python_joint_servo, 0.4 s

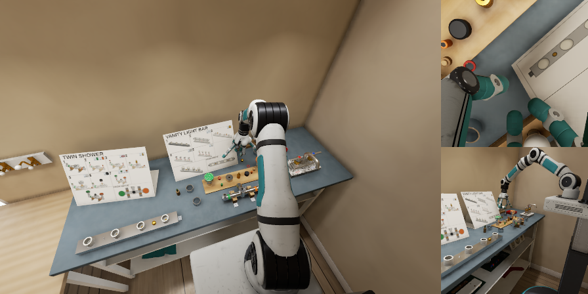R joints 17 53 77 5 53 -16, 662 -168 123, -4 8 -100, 100 -8 -5, 30, tips 0 -23 146, 113 -37 129, 14 19 147, -13 19 146, -113 -37 129. Torso joints 863. Base. Camera 20 161 911, 66 -21 -72, -30 -95 0
arm.servo_j([0.299, 0.933, 1.349, 0.081, 0.921, -0.272])
arm.gripper.move(0.030)
arm.move_thumb(0.000, -0.023, 0.146)
arm.move_index(0.113, -0.037, 0.129)
arm.move_middle(0.014, 0.019, 0.147)
arm.move_ring(-0.013, 0.019, 0.146)
arm.move_little(-0.113, -0.037, 0.129)
torso.move(0.863)
base.move(0.000, 0.000, 0.000)

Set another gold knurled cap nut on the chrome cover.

arm.servo_j([0.354, 1.045, 1.179, 0.073, 0.979, -0.357])
arm.gripper.move(0.031)
arm.move_thumb(0.000, -0.024, 0.146)
arm.move_index(0.113, -0.036, 0.129)
arm.move_middle(0.014, 0.019, 0.146)
arm.move_ring(-0.014, 0.019, 0.147)
